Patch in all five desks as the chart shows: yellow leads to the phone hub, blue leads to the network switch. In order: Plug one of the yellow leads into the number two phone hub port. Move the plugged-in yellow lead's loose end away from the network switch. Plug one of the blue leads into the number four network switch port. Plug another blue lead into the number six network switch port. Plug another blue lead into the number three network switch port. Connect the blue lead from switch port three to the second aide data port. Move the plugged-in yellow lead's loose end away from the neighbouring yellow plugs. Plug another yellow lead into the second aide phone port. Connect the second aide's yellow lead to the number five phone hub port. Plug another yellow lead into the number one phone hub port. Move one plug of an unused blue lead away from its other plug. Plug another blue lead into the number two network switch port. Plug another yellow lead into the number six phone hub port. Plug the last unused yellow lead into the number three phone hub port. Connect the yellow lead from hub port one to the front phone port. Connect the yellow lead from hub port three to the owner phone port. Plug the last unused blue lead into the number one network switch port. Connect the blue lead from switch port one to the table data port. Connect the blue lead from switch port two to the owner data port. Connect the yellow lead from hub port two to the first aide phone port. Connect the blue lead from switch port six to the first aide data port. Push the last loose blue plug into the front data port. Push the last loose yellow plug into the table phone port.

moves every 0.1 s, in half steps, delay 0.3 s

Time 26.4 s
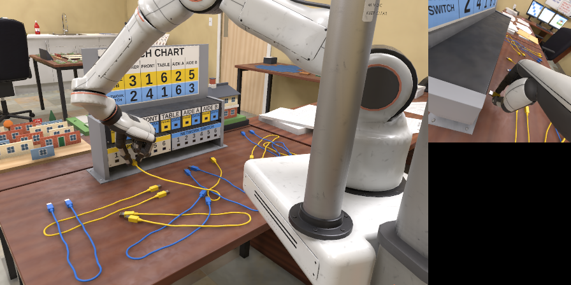C520 R439605495487597521583499555001t522550676i522581679m509564588r486562579l468560572e498483425

R497498503500500500500t502512497
R497498503i502488496
R499498504t502511497
R501496502
hold
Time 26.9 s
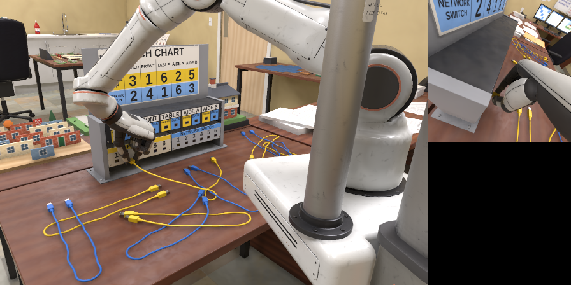C520 R436605497485597520579499561001t522551677i523581680m509564588r486562579l468560572e499484426

hold
hold
R500498502500504500500t503514495i502486495
R495498503500508500500t503515495i502485495
R495498505500508500500t504518494i503482494
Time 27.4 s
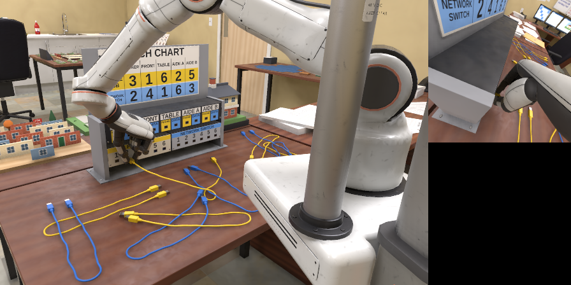C520 R436605498485597520579499561001t521550677i523581679m509564589r486562579l468560572e499484426

R495498505501506502500t505521493i504479493
R497498503508504508500t505524492i504476491
R500500498514500512500t506526491i504473489
R503500495515500514500t507529489i505470487
R503500495515500514500t507530489i506469487
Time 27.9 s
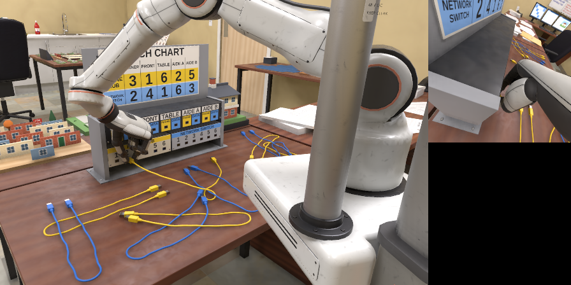C520 R435605499485596523583500556000t520551676i523581679m509564589r486562579l468560572e498486426

R503498497510500509500t507530488
hold
hold
R500496502500498500500
R499496504500496500500
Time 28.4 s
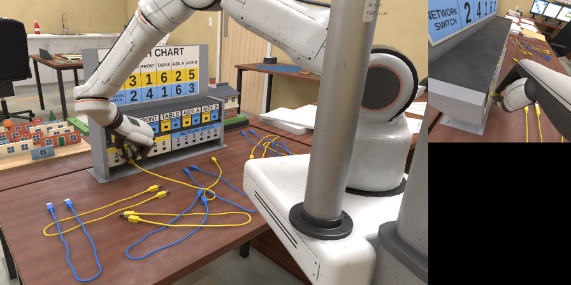C520 R435605498477592532582501557000t520551676i523580679m509564589r486562579l468560572e498482424

hold
R500496502
hold
hold
R502498499t504515495i503484494
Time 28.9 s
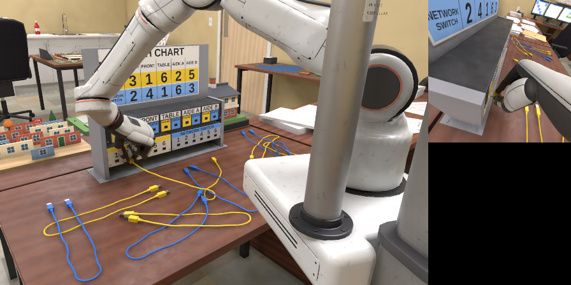C520 R435605498477592532582500558000t520552676i522581679m509564589r486562579l468560572e499482424

R506500500t500499500i500499500
R506500500i500501500
R507500498t500499500i500502500
R508502494500498500500t500499500i499502500
R513504489500494500500i499503500
R516504487500494500500t501494499i499508499m500498506r500498505l501498504
R516502487500494500500t501493500i499507499m500499506l500499505
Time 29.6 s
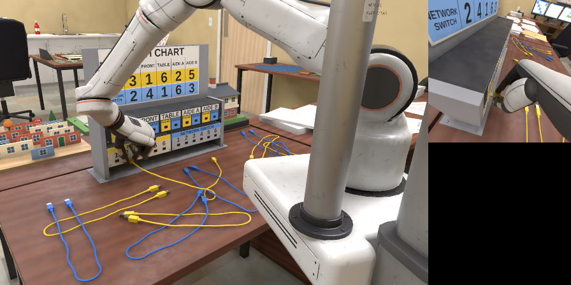C520 R436605498476592532581501558003t520548676i523582679m509564589r486562579l468560572e499481424

R513502489500494500500i499504499m500498511r500497509l501497508
R513502489500494500500t501499501i500501500m499500507r500500506l501499503
R508502492t500502500i500499500m499501506r500501505l502497505
Rt500503500m500500503r500500503l501498504
Rm500500503r500500503
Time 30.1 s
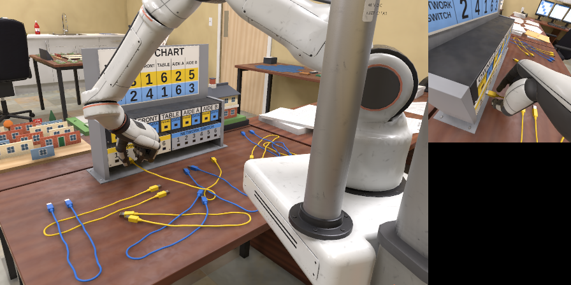C520 R439607495475592530578500563013t521542676i522589678m509562597r486559586l469557579e501478423

Rm500500503r500499502l500500503
Rt500502500i500497500m500500504r500498503
Rt500504500i500495500
Rt500504500i500495500
Rt500504500i501494500
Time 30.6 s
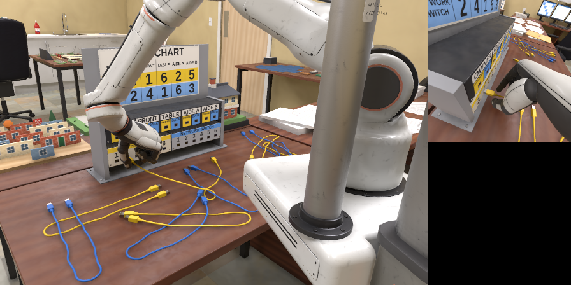C520 R440607495475592530577500564008t521545677i522587678m509562605r486558593l469555584e501478423

Rt500504500i501494500
Rt500504500i501494500
Rt500504500i501494500
Rt500504500i501494500
Rt500504500i500499500
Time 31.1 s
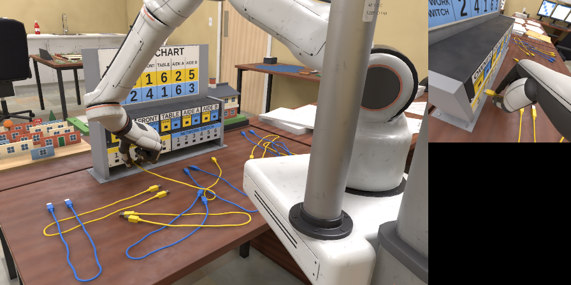C520 R440607495475592530577500564000t521551677i523579679m509562606r486557594l469555584e501478423

Rt501513496i502486495m500500498r500500498l501501499
Rt503528490i505470488m500499495r500500496l501501496
Rt504538483i507460481r500500496
Rm500500495r500500496l501501496
R498494500t505539483i508460480m500500495r500500496l501501496
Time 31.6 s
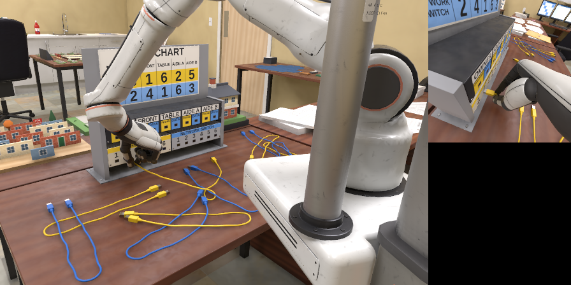C520 R440608495475592530577500564000t521554677i523576679m509561602r486557591l470556582e501478423

R494492500t505538482i508459479r500501496
R491492502t505541481i508457477m500500496r500501496l500501497
R493494504m500500496r500501496l500501497
R490494506m500500496r499501496l500501497
R488494507m500500496r499501496l500501497
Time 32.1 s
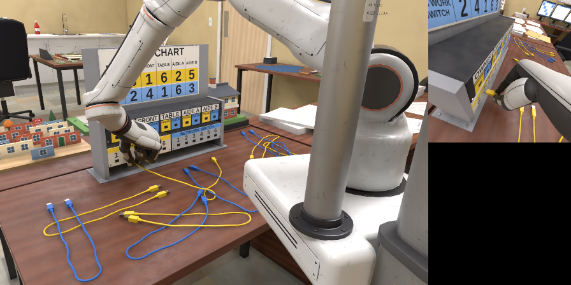C520 R439607495475592530577500563000t521556676i523575679m509561596r486558585l470557577e500478423

R485494509
R485494511m500501497r500502498l500501498
R483494510
R483492512m500502498r500502499
R480492514
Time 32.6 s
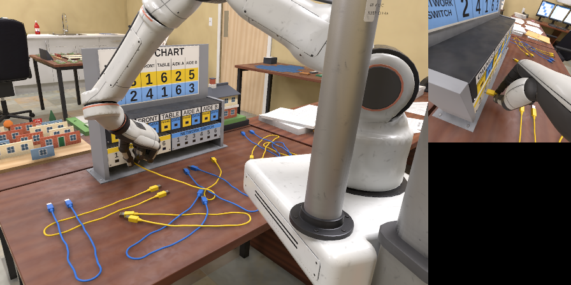C520 R438607495476592530578500563000t520557676i523576679m509562591r486559581l469559573e500479423

R480492514
hold
R483490510
hold
hold
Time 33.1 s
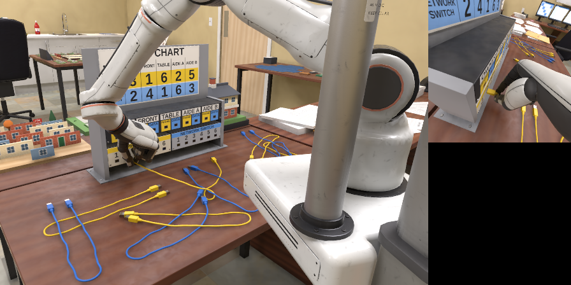C520 R437607496476592530578500562000t518558675i523576679m509564589r486561580l469559572e499480423

R493490504t507533485i508461481m500500501l500500501
R498490500t505512494i503485493m500501505r500499502l501499502
R500490500t503487501i499511499m500499512r500497509l501498506
R498488500t503478502i498525501m500498513r500497512l501497507
R496474499t502476501i498523499m499498510
R500466494t501486501i499516499m499499505r500500506
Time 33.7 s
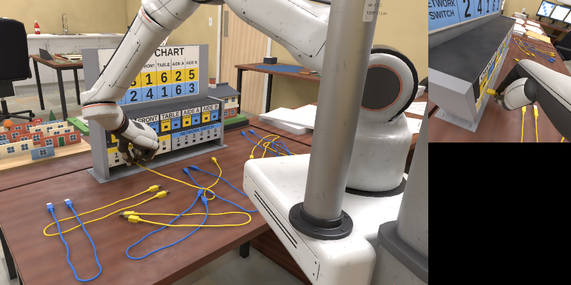C520 R438607496475592530577500563000t519556675i523577678m509564594r486559583l469558575e500479423

R516458477t500496500i500502499m500500503r500500503l500500502
R532448461t500501500i500498500l500500502
R535424459m500500501l500500502
R529404468t500501500l501500502
R517390482l501500502
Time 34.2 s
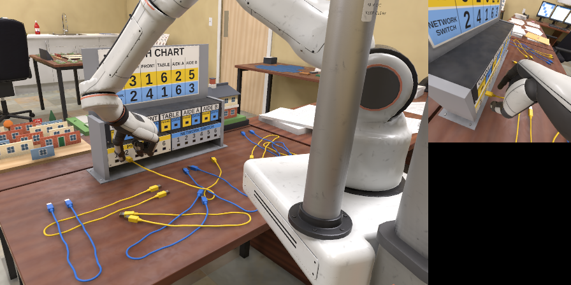C520 R440598491474592530577501564024t522535677i522599678m509562605r486557594l469556581e504470420

R506384491500500498500
R501382496l500499502
R500384498
R500384500
R500386502
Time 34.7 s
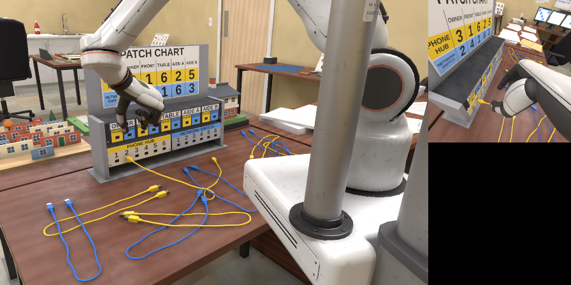C520 R444565486474592530577500564023t522536677i522598678m509562606r486557594l470556584e518454413

R500402502
R502424500l501500500
R502446500
R502464500
R500482500
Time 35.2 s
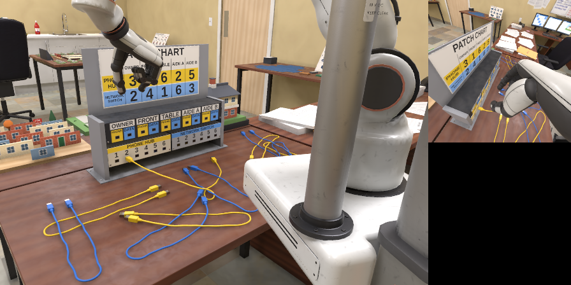C520 R444541486474592530577500564023t522536677i522598678m509562606r486557594l469555585e528447409

hold
hold
hold
B500499500
B503494500
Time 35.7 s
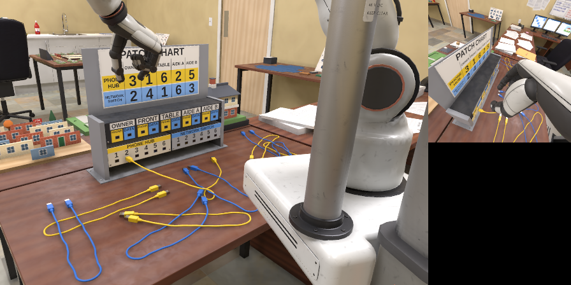C520 R444537486475592530577500564023t522536677i522598678m509562606r486557594l470555585e529446409

B507483500
B512471500
B516460500
B519452499
B521447499
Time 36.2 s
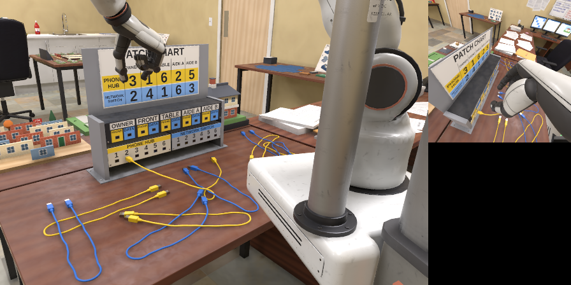C520 R451537492475592531577500563023t522536677i522598678m509562606r486557594l470555585e535446413

B523444500
B523443500
B522445499
B521450499
B518457500
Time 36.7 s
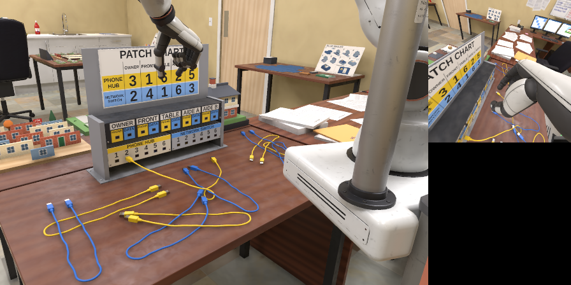C520 R477537513475592530577500563023t522536677i522598678m509562606r486557594l470555585e559446433

R500498498 B514466500
B509477500
B504489500
hold
hold
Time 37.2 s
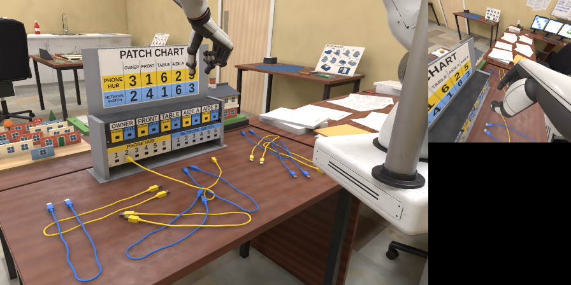C520 R493537526474592530577501564023t522536677i522598678m509562606r486557594l470555585e578446447

hold
hold
hold
R502502499
R502510499e498512500
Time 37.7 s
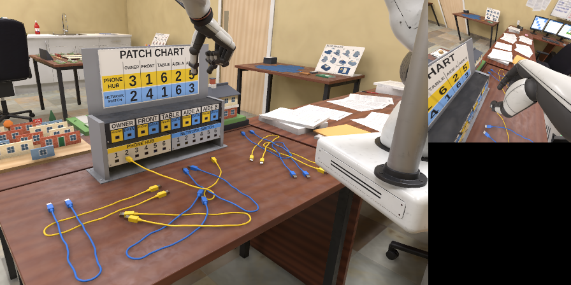C520 R493537525475592530577500563023t522536677i522598678m509562606r486557594l470555585e578446448

R502518499e500522500
R502526499e500532500
R502534500e500538500
R502544500e498542501
R502552499e496544501
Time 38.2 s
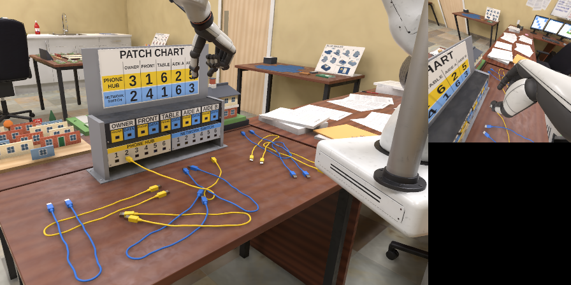C520 R493542525475592530577500563023t522536677i522598678m509562606r486557594l470555585e578450448

R502544499e498542500
R502542499e498542500
R502534499e500540500
R502536499e500542500
R502538500e500542500
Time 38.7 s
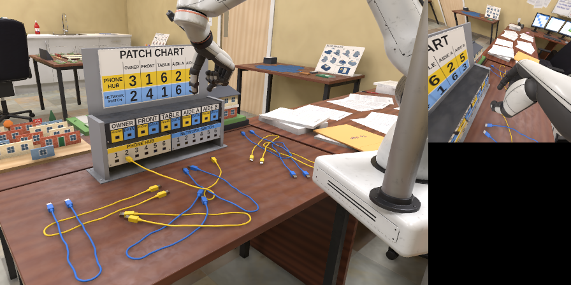C520 R493554525475592530577500564023t522536677i522598678m509562606r486557594l470555585e578462448

R504542501e498542500
R504538499e500540500
R502538499e500542500
R500536498e500542500
R502540499e498542500
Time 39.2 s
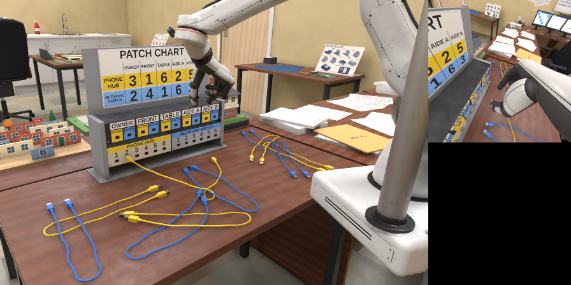C520 R493566525475592530577500563023t522536677i522598678m509562606r486557594l470555585e578473448

R502538499e500542500
R502538500e500542500
R502538500e500542500
R502542499e498542500
R502540499e498542500
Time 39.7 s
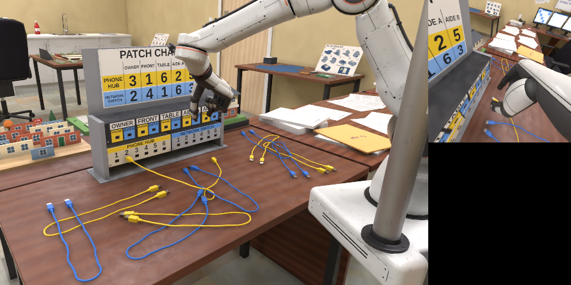C520 R493578525475592530577500563023t522536677i522598678m509562606r486557594l470555585e578485448

R502538499e500540500
R502538500e500540500
R502536500e500540500
R502536499e500540500
R502536499e500542500
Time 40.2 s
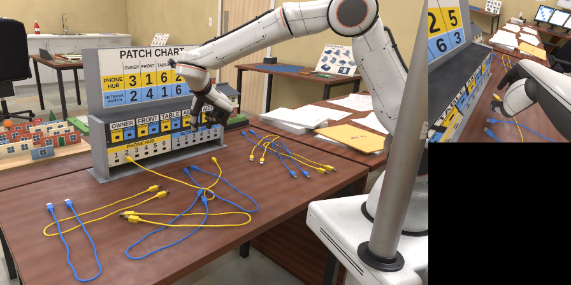C520 R493588525475592530577500564023t522536677i522598678m509562606r486557594l470555585e578496448

R502532499e502540499
R502522500e502534499
R502512500e500520500
Re498508500
R502500499
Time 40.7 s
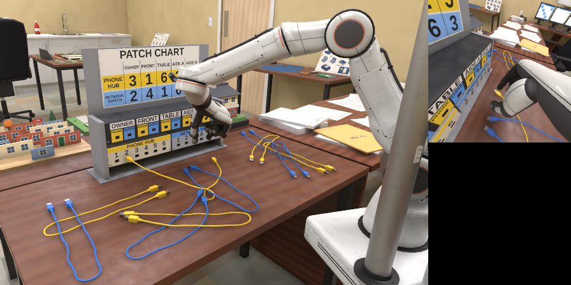C520 R493597525475592530577500563023t522536677i522598678m509562606r486557594l470555585e578506448

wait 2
R504502501
R517506506
R532510514498502500500
R536510519495512497500
R538510522490522491500
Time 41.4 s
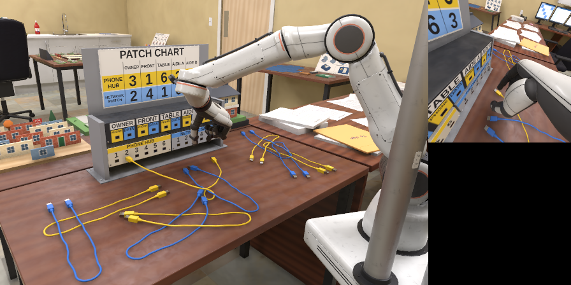C520 R494598526475592530577500564023t522536677i522598678m509562606r486557594l470555585e579507448

R532516520484532488500
R528524519481536487500
R517536513482530489500
R509542506487522493500
R504538501495512497500
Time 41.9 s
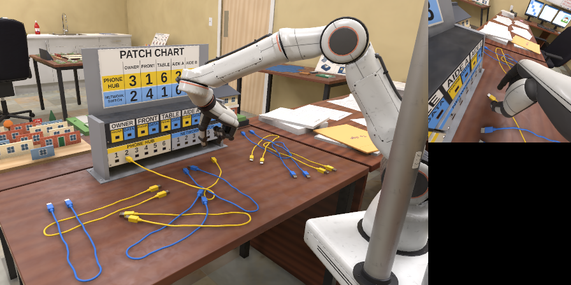C520 R504603531488596524589500545023t522536677i522598678m509562606r486557594l470555585e573512454

R504528501
R504514499
hold
R500498498
hold
